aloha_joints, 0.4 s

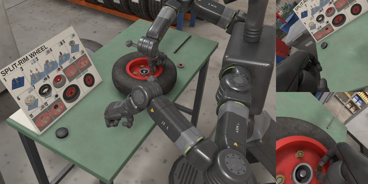R joints 112 2 -111 91 -73 107 -2, 411 -37 81, 0 1 -100, -9 -100 -1, 7, tips 13 31 124, 16 61 126, 7 45 63, -10 43 56, -22 42 51. L joints 102 100 -79 126 83 -72 28, 373 421 169, 0 0 -100, -100 0 0, 9, tips 18 -30 106, 18 -65 108, 6 -43 74, -10 -40 66, -22 -39 59. Torso joints 245. Base. Camera 42 1039 940, 29 -69 -66, -92 -39 0
[1.773, 1.737, -1.373, 2.193, 1.444, -1.257, 0.483, 0.10, 0.018, -0.030, 0.106, 0.018, -0.065, 0.108, 0.006, -0.043, 0.074, -0.010, -0.040, 0.066, -0.022, -0.039, 0.059, 1.963, 0.039, -1.940, 1.594, -1.274, 1.860, -0.037, 0.07, 0.013, 0.031, 0.124, 0.016, 0.061, 0.126, 0.007, 0.045, 0.063, -0.010, 0.043, 0.056, -0.022, 0.042, 0.051, 0.245, 0.000, 0.000, 0.000]

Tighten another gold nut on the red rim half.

[1.774, 1.736, -1.371, 2.195, 1.443, -1.260, 0.486, 0.10, 0.018, -0.030, 0.106, 0.018, -0.064, 0.108, 0.006, -0.043, 0.074, -0.010, -0.040, 0.066, -0.022, -0.039, 0.059, 1.962, 0.043, -1.940, 1.599, -1.273, 1.856, -0.032, 0.14, 0.014, 0.028, 0.124, 0.014, 0.067, 0.125, 0.007, 0.044, 0.070, -0.010, 0.040, 0.062, -0.022, 0.041, 0.054, 0.245, 0.000, 0.000, 0.000]
